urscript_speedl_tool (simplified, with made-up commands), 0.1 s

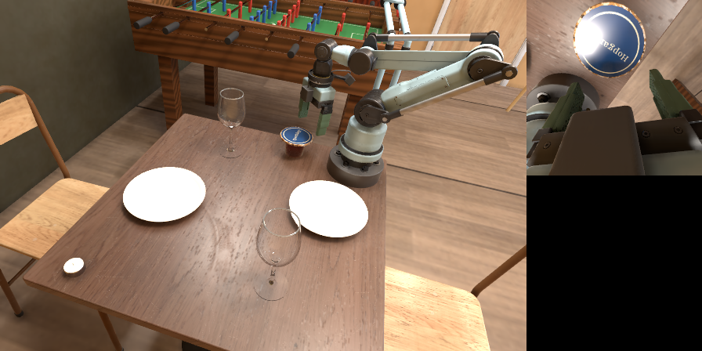R 185 509 863, 0 100 0, -41 0 91, 94. Camera 614, 5 64 76, 100 -8 0

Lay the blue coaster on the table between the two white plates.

speedl(in_tool([0.006, 0.010, 0.096, 0.00, 0.00, 0.00]), a=5)
rq_move(0)
